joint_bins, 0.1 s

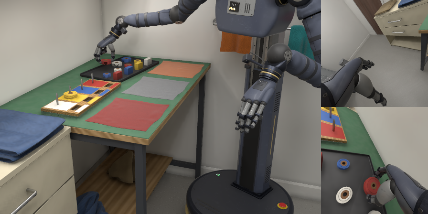R joints -38 49 53 63 81 -52 -40, 216 -772 57, -1 0 -100, 91 -41 -1, 50, tips 15 14 124, 24 78 125, 6 79 125, -10 41 57, -21 40 52. L joints -3 29 -2 124 21 -81 17, 454 287 113, 0 0 -100, -100 0 0, 96, tips 15 12 123, 21 -106 124, 4 -106 125, -13 -107 122, -28 -104 102. Torso joints 776. Base. Camera 1400 845 596, -65 -66 -38, -71 70 0

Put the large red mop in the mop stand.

119 129 136 141 126 124 140 93 128 128 128 128 128 128 128 128 128 128 128 128 128 128 128 128 128 128 128 128 128 128 255 128 128 128 128 128 128 128 128 128 128 128 128 128 128 128 128 128 128 128
